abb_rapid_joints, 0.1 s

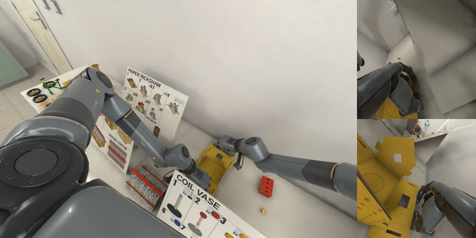R joints 72 31 -118 71 -8 -1 84, 575 21 14, 19 -4 -98, 34 94 3, 9, tips 17 28 107, 26 64 109, 6 44 75, -13 40 67. L joints 66 56 -123 109 -16 -2 61, 347 63 10, 7 -1 -100, 3 100 -1, 9, tips 19 -29 107, 26 -64 109, 6 -44 75, -13 -40 67. Torso joints 735. Base. Head 29 49. Camera 119 38 707, 58 32 -75, 48 -88 0
T_ROB_R: MoveAbsJ [72.1,30.6,-117.8,71.3,-8.4,-0.7,84.2], vmax, fine, tool0;
T_ROB_R: g_MoveTo 9.3;
T_ROB_R: Set_thumb [17.2,28.3,107.4];
T_ROB_R: Set_index [25.5,64.3,109.2];
T_ROB_R: Set_middle [5.6,43.9,75.1];
T_ROB_R: Set_ring [-13.1,40.2,66.7];
T_ROB_L: MoveAbsJ [65.7,56.1,-123.0,109.3,-15.9,-2.0,60.8], vmax, fine, tool0;
T_ROB_L: g_MoveTo 8.6;
T_ROB_L: Set_thumb [18.8,-28.9,107.4];
T_ROB_L: Set_index [25.5,-64.2,108.9];
T_ROB_L: Set_middle [5.6,-43.8,74.8];
T_ROB_L: Set_ring [-13.1,-40.4,66.6];
Set_torso [735.1];
Set_base [0.0,0.0,0.0];
Set_head [28.6,48.7];

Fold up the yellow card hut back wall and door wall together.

T_ROB_R: MoveAbsJ [76.0,32.2,-120.3,76.1,-6.8,-1.0,86.6], vmax, fine, tool0;
T_ROB_R: Set_thumb [18.0,28.6,107.7];
T_ROB_R: Set_index [25.3,64.4,109.2];
T_ROB_R: Set_middle [5.6,43.9,75.3];
T_ROB_R: Set_ring [-13.1,40.3,67.2];
T_ROB_L: MoveAbsJ [68.5,57.3,-123.4,111.2,-15.7,-2.6,61.1], vmax, fine, tool0;
T_ROB_L: g_MoveTo 8.4;
T_ROB_L: Set_thumb [17.5,-28.9,107.4];
T_ROB_L: Set_index [25.5,-64.6,108.9];
T_ROB_L: Set_middle [5.6,-44.0,74.4];
T_ROB_L: Set_ring [-13.2,-40.5,66.4];
Set_head [28.5,48.7];
